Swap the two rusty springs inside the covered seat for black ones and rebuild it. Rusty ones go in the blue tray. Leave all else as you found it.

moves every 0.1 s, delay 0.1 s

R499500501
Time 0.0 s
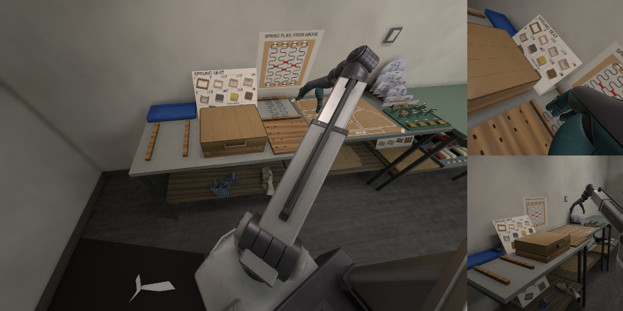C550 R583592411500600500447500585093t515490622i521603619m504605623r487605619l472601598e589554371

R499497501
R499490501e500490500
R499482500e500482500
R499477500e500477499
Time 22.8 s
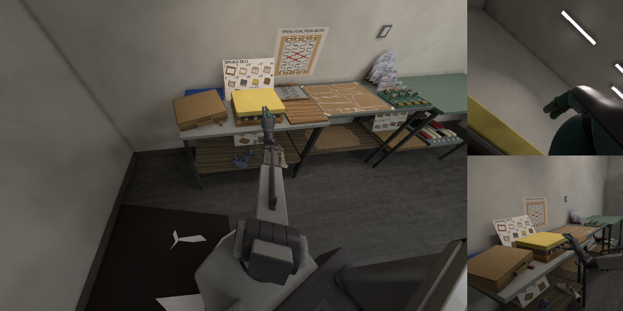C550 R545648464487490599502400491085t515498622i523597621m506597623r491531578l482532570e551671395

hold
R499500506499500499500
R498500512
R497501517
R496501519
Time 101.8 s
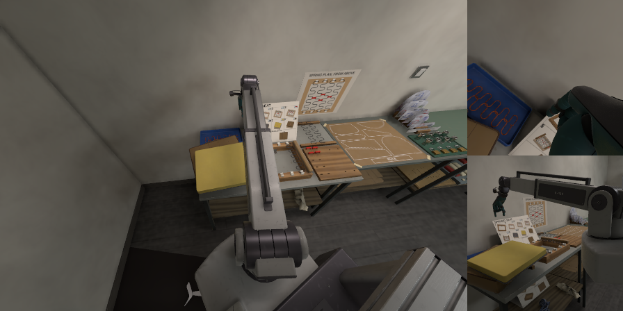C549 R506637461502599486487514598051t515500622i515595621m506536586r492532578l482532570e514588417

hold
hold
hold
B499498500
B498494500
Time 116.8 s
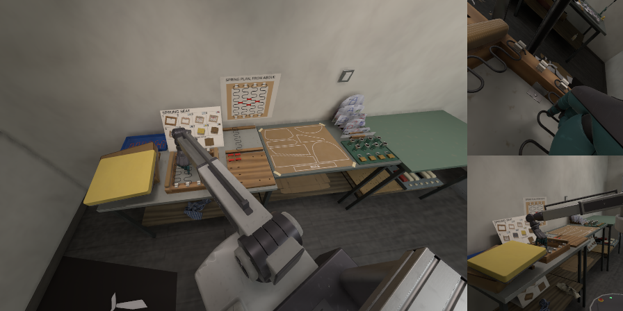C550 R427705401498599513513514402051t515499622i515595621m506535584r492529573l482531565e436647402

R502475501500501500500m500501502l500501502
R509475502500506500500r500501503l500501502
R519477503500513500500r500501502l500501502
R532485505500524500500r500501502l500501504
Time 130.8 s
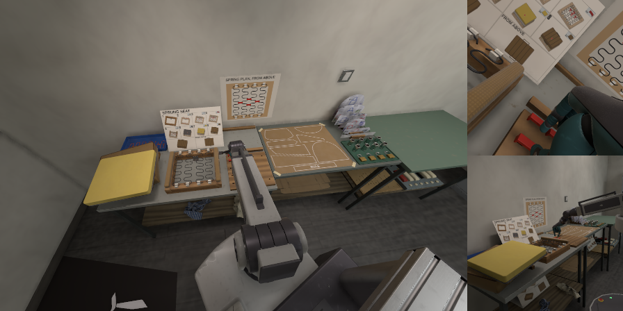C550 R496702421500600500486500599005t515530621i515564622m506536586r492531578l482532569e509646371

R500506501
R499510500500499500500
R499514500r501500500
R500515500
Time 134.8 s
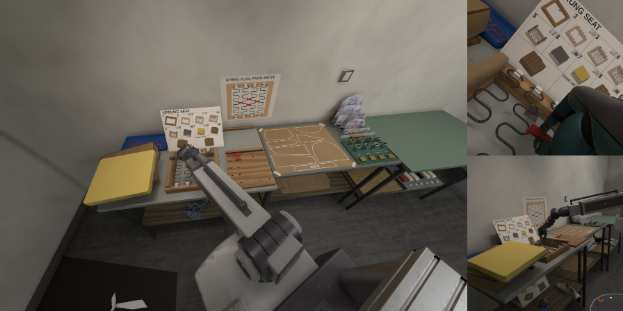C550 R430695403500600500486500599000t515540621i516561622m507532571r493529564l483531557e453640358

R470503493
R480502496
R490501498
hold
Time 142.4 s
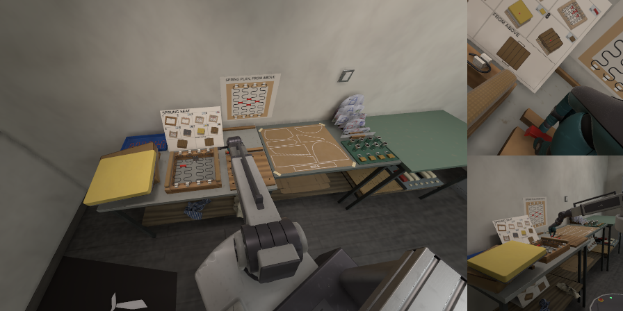C550 R491701431500600500486500599000t515539621i517560622m507533577r492528568l483530559e505645381

R467472480499500499500m500499496
R460482477m500499496r500500497l500501499
R456492475
R455497474i502485495m500500497r499501497
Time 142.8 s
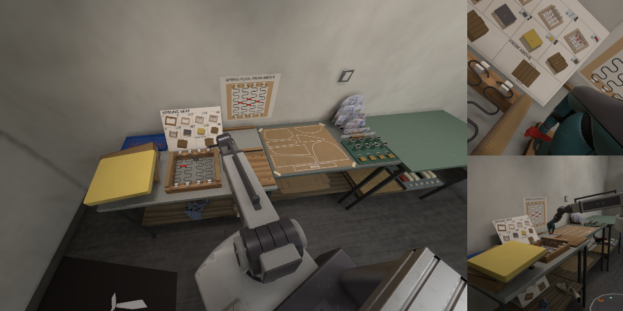C550 R476692421501600500486500599000t515538622i517559622m507532572r492528565l483531557e492638372

R455500473
R456502474
R459503476
R461504477
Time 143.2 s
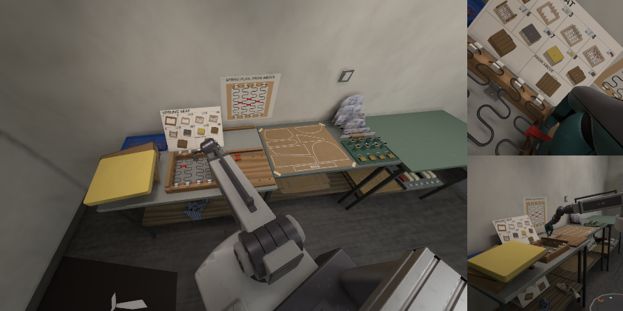C550 R460693411501600500486500599000t515539622i516560622m507532570r492529564l483531556e481638365

R462505477
R463505478
R466505480
R470504482
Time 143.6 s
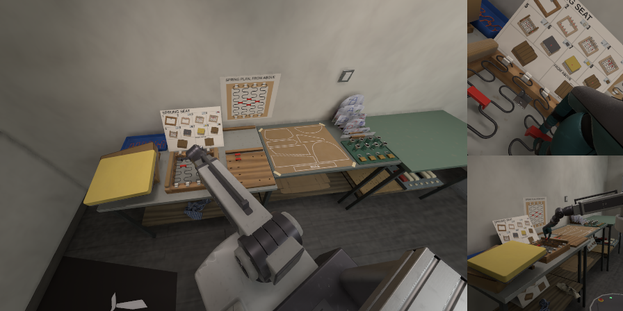C550 R444694401501600500486500599000t515539622i516560622m507532570r492529564l483531556e468639357

R477503487
R486502492
R494501497
hold
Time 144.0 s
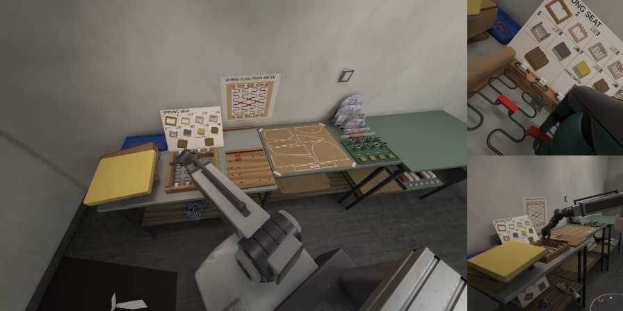C550 R436696396501600500486500599000t515539622i516560622m507532570r492529564l483531556e460640352

hold
hold
R501504502
R502507502
R502509503500501500500
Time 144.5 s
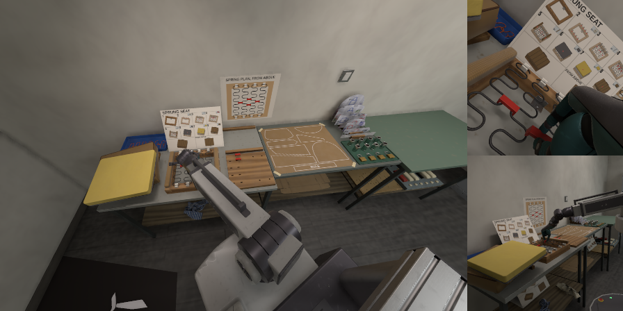C550 R436696396501600499486501599000t515539622i516560622m507532570r492529564l483531556e460641352

R502509503
R502509502
R501509501
R501508501
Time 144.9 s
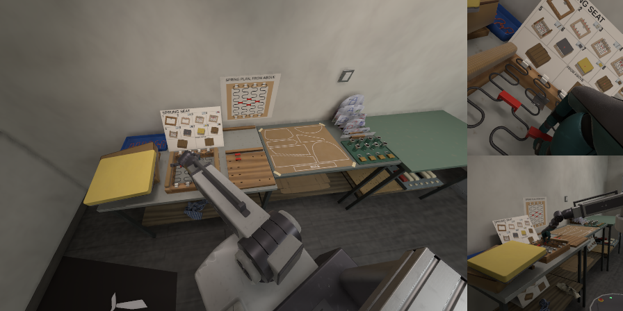C550 R437700397501600499487501599000t515538622i516560622m507532570r492529564l483531556e460645352

R500506501t503513495i502488497r500500499
Rt501505498i501496499
R500502501t500499500i500499500r499500500l499500500
Ri500501500r499500500l500500499
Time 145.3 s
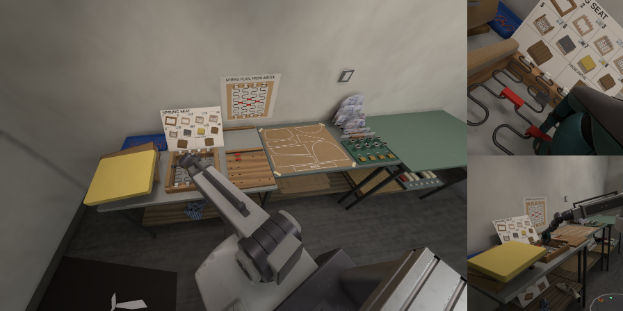C550 R437702397501600499487501599000t515538622i516560622m507532570r492529564l483531556e460646353

Rt500499500r500500499l501500500
Ri500501500r501500500l501500500
Rt500498499i499503500
Rt500492500i499507501m500500503r500500503l500500502
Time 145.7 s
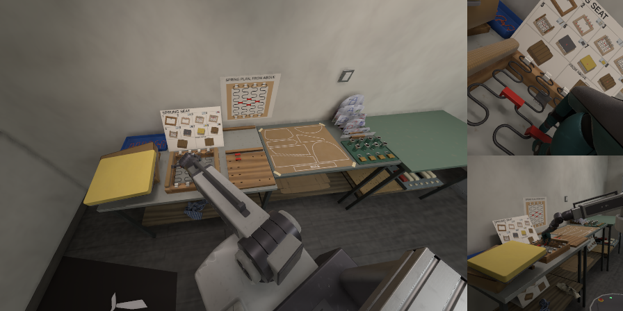C550 R437702397501600499487501599000t515536622i516562622m507532570r492529564l483531556e460646353

Rt500492500m500501506l500500508
Rt500495500i500504500m500503512r499501509l500501511
Ri499500500l500500506
R500498501i500499500m500501505l500500506
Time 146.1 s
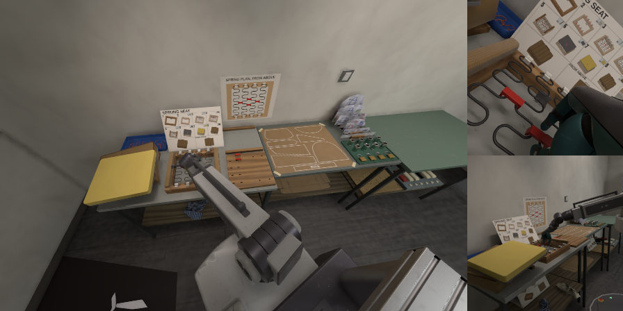C550 R437702397501600499487501599007t515529622i515568623m507533577r492529569l482531562e460646353

R501492501m500501503r500501503l500500505
R504486502i500499500m500501503r500501503l500501505
R512482505m499502505r500501503l500501502
R525484510l500501502
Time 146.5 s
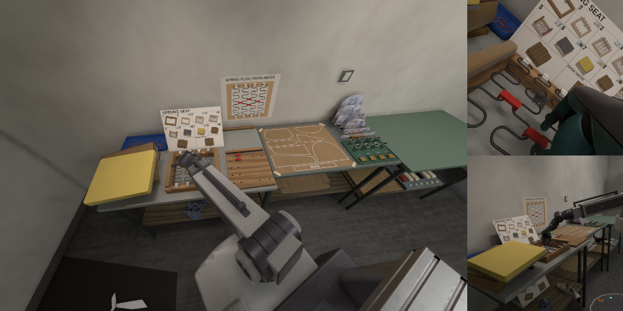C550 R438698397501600500486501599007t515529622i515567623m507535584r491531577l482531569e462642353

R540490515
R551494519
R557496521
R558497522
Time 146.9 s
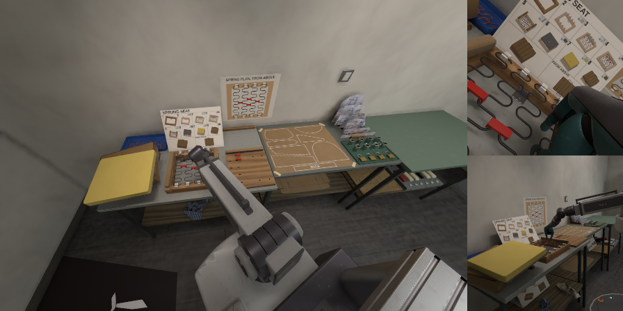C550 R455694404500600499486501599008t515529622i515567623m506536587r491531578l482532570e478639358

R557499523
R557501523
R556503520
R555507519
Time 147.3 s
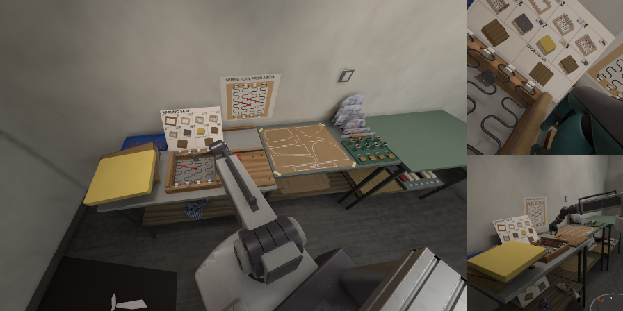C550 R479694413500600499486501599008t515529622i515567623m506536587r491531578l482532570e497639364

R553513518501500500500
R548517518
R542517516
R533514513
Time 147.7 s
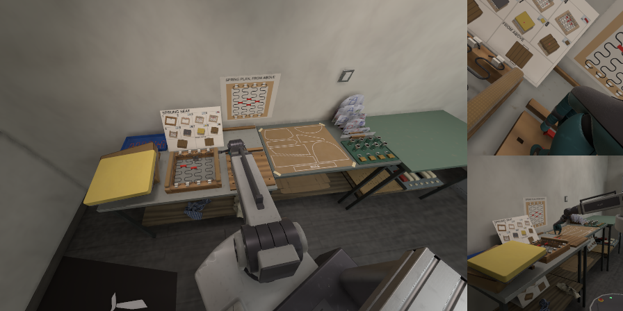C550 R498698419499600500486500599008t515529622i515567623m506536587r491531578l482532570e510643369

R523510508
R513506505
hold
hold
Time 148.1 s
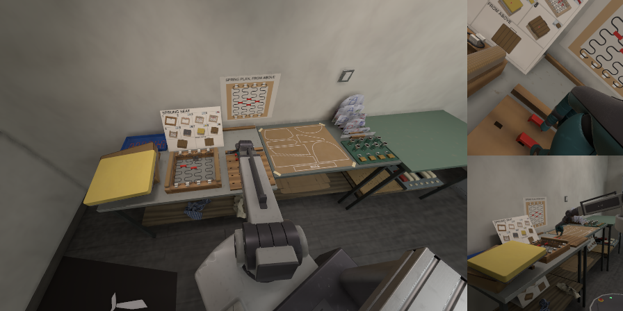C550 R508703423500600500486500599008t515529622i515567623m506536587r491531578l482532570e519646373

hold
hold
hold
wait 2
R499504501
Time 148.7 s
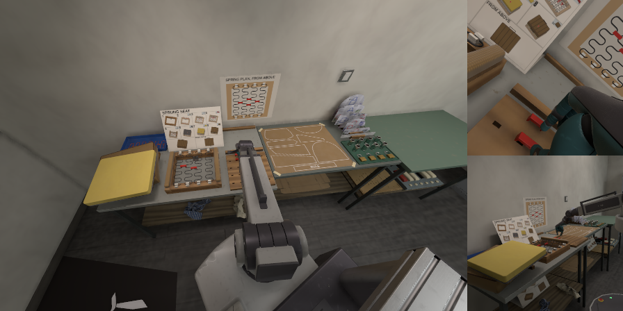C550 R508703423500600500486500599008t515529622i515567623m506536587r491531578l482532570e519646373

R499508501
R499512501
R499514502
R499515501
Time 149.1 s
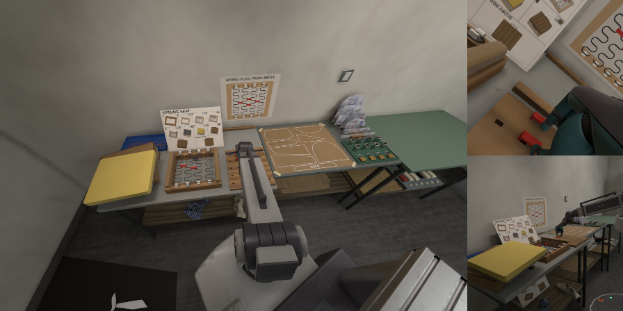C550 R508707424500600500486500599008t515529622i515567623m506536587r491531578l482532570e518650373

R499513501
R500511501
R500508501t500501501i500498500
R500505500t500504500i501495499
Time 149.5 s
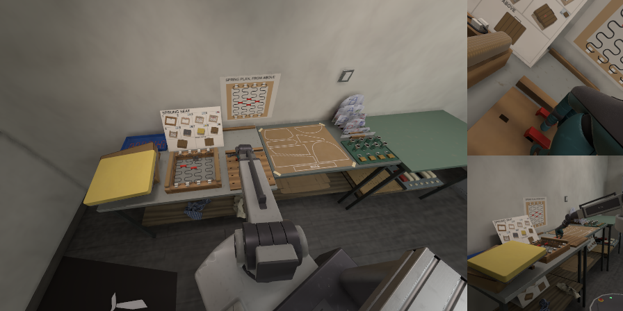C550 R508712424500600500486500599007t515529622i515566623m506536587r491531578l482532570e518654374

Ri501495499
Rt500505500i500497500
Rt500504500i499502500
Rt500504500
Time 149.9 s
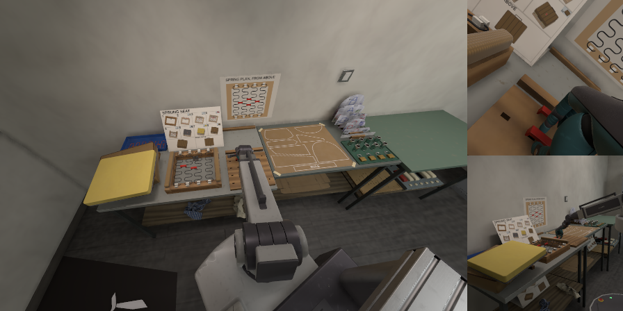C550 R508712424500600500486500599001t515533622i516562622m506536587r491531578l482532570e518654373

Rt500504500i500499500
Rt500504500i501496499
Rt500504500i501495499
Rt500501499i500499500
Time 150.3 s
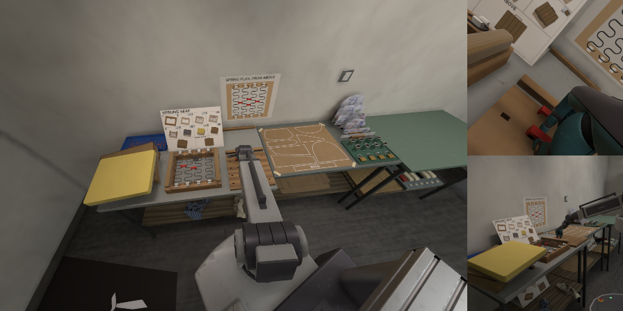C550 R508712424500600500486500599000t515537622i516562622m506536587r491531578l482532570e518654373

Rt501508497i501494499m501499498r500500498l501500499
Rt502514494i502487497m501498496r500499496l501499497
Rt502517493i503482495l502499496
Rm500498496r500499496l502499496
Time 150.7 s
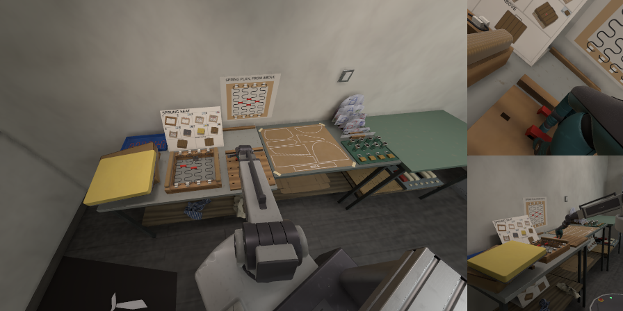C550 R508712424500600500486500599000t515538622i516560622m507535585r492531576l482531568e518654373

R499495501t502519492i502483495m500498496r500499496l502500496
R499489501i502484495m500498496r500499496l501500496
R495481500m500498496r500499496l501499496
R488475498m500499496r500499496l501499496
